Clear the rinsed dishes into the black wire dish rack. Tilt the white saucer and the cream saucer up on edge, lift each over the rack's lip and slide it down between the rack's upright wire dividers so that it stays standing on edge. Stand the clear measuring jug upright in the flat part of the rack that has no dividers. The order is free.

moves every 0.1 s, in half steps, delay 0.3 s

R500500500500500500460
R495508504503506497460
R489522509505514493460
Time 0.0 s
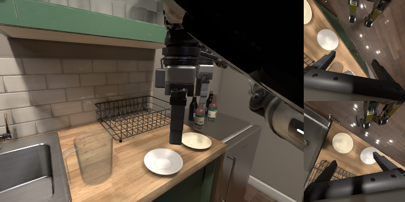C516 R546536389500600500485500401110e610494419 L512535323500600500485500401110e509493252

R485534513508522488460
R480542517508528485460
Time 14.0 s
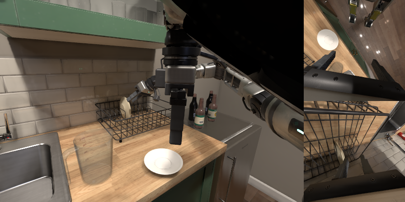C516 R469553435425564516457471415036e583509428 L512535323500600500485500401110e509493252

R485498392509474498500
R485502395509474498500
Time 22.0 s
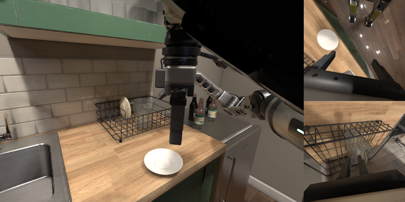C516 R509552442434573517446469422022e602554426 L512535323500600500485500401110e509493252

R524556417463492497500
R527556414465492496500
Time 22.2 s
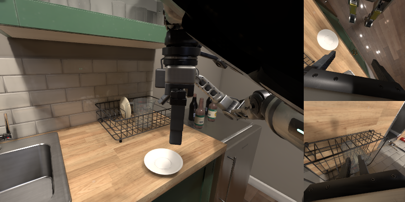C516 R511556433434575505447459426022e603559424 L512535323500600500485500401110e509493252

R530556414464492494500
R535556415465492496500
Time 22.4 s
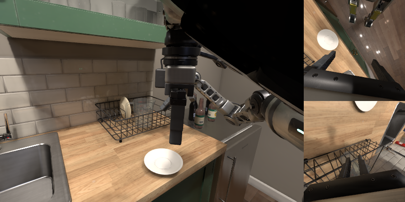C516 R513563424435575492449449431022e605565421 L512535323500600500485500401110e509493252

R540556414466492494500
R540552414468492496500
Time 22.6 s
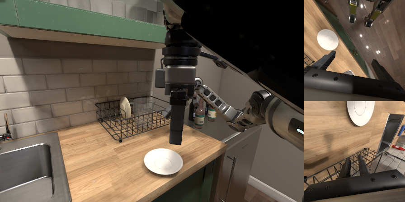C516 R516569415436575481450441437022e607571417 L512535323500600500485500401110e509493252

R539548420471492496500
R534538432476492497500
